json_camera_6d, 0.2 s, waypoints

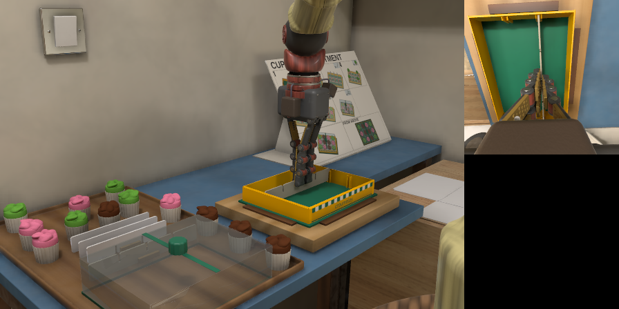R 138 42 1018, 1 96 28, -70 -19 69, 2. Camera 393, 0 -96 -28
{"arm": {"position": [0.138, 0.042, 1.018], "rotation": [-0.714, 0.197, -0.671, -0.700, -0.192, 0.688], "gripper": 0.002}}

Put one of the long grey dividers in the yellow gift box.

{"arm": {"position": [0.138, 0.047, 1.020], "rotation": [-0.715, 0.197, -0.671, -0.699, -0.192, 0.689], "gripper": 0.000}}
